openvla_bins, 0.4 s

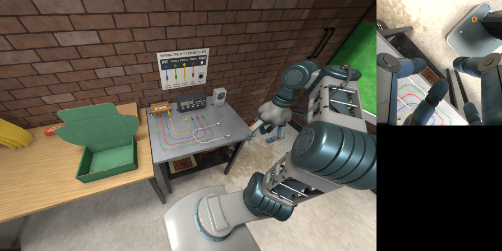R 328 32 559, 0 70 72, -92 28 -27, 92, tips 0 -39 158, 41 0 159, 0 73 157, 6 0 144. Base. Camera 737, 0 -70 -72

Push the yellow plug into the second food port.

128 128 128 128 128 128 146 128 128 128 128 128 128 128 128 128 137 128 118 193 121 84
